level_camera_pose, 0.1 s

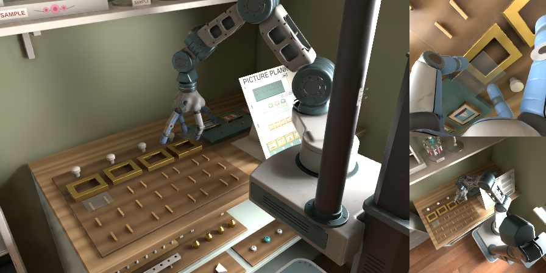R -71 572 1085, 0 100 0, -59 0 81, 51, tips 0 -34 157, 111 0 148, 0 37 158, -112 0 148. Base. Camera 645, -2 48 88, 100 4 0
R482643521500600500441500581051t500500500i500500500m500500500r500500500 B500500500

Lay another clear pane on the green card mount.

R490643532500600500441500581037t500503500m500494498
